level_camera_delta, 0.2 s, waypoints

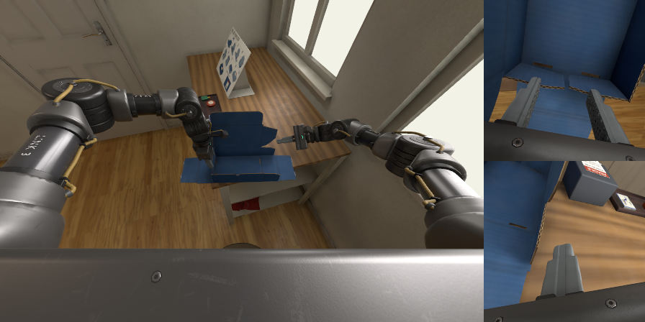R 181 590 515, -90 43 13, -15 -56 82, 0. L -137 589 409, 9 100 1, 1 1 -100, 55. Base. Head 0 56. Camera 1469, 0 83 56, 100 0 0

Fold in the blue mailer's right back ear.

R499500502467510500500 L498508497498500501501 B500500500
